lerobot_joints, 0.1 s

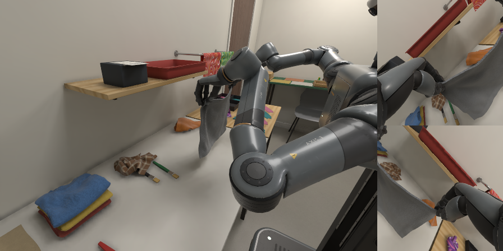R joints 65 101 -55 142 61 -54 60, 532 -200 1124, 24 -1 -97, 94 25 23, 0, tips 14 43 123, 24 51 125, 6 49 123, -13 47 121. L joints 43 51 -32 136 36 -89 53, 539 94 1109, 25 -4 -97, -93 25 -25, 0, tips 16 -40 123, 24 -51 125, 6 -50 125, -13 -48 121. Torso joints 646. Base. Camera 260 689 1317, 46 -77 -43, -85 -52 2
{"right_j1.pos": 64.7, "right_j2.pos": 100.7, "right_j3.pos": -54.9, "right_j4.pos": 141.8, "right_j5.pos": 60.6, "right_j6.pos": -53.9, "right_j7.pos": 59.6, "right_grip.pos": 0, "right_thumb_x.pos": 13.8, "right_thumb_y.pos": 42.7, "right_thumb_z.pos": 122.7, "right_index_x.pos": 23.8, "right_index_y.pos": 50.9, "right_index_z.pos": 125.1, "right_middle_x.pos": 5.6, "right_middle_y.pos": 48.5, "right_middle_z.pos": 122.8, "right_ring_x.pos": -12.6, "right_ring_y.pos": 47.4, "right_ring_z.pos": 120.9, "left_j1.pos": 43.4, "left_j2.pos": 51.4, "left_j3.pos": -32.0, "left_j4.pos": 135.8, "left_j5.pos": 36.1, "left_j6.pos": -89.5, "left_j7.pos": 52.6, "left_grip.pos": 0, "left_thumb_x.pos": 16.4, "left_thumb_y.pos": -40.2, "left_thumb_z.pos": 123.3, "left_index_x.pos": 23.8, "left_index_y.pos": -51.0, "left_index_z.pos": 125.1, "left_middle_x.pos": 5.6, "left_middle_y.pos": -49.6, "left_middle_z.pos": 124.7, "left_ring_x.pos": -12.6, "left_ring_y.pos": -47.8, "left_ring_z.pos": 120.8, "t1.pos": 646.3, "forward.pos": 0.0, "left.pos": 0.0, "turn_left.pos": 0.0}

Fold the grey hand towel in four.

{"right_j1.pos": 64.1, "right_j2.pos": 101.7, "right_j3.pos": -55.1, "right_j4.pos": 142.1, "right_j5.pos": 60.9, "right_j6.pos": -52.5, "right_j7.pos": 58.5, "right_grip.pos": 0, "right_thumb_x.pos": 22.6, "right_thumb_y.pos": 80.6, "right_thumb_z.pos": 100.2, "right_index_x.pos": 21.8, "right_index_y.pos": 24.3, "right_index_z.pos": 111.1, "right_middle_x.pos": 5.6, "right_middle_y.pos": 39.0, "right_middle_z.pos": 117.3, "right_ring_x.pos": -13.1, "right_ring_y.pos": 48.0, "right_ring_z.pos": 120.9, "left_j1.pos": 46.0, "left_j2.pos": 51.5, "left_j3.pos": -31.3, "left_j4.pos": 135.7, "left_j5.pos": 39.6, "left_j6.pos": -92.2, "left_j7.pos": 51.0, "left_grip.pos": 0, "left_thumb_x.pos": 23.1, "left_thumb_y.pos": -80.2, "left_thumb_z.pos": 99.2, "left_index_x.pos": 21.8, "left_index_y.pos": -23.4, "left_index_z.pos": 110.2, "left_middle_x.pos": 5.6, "left_middle_y.pos": -37.0, "left_middle_z.pos": 117.7, "left_ring_x.pos": -13.1, "left_ring_y.pos": -47.7, "left_ring_z.pos": 120.8, "t1.pos": 646.2, "forward.pos": 0.2, "left.pos": 0.0, "turn_left.pos": 0.0}
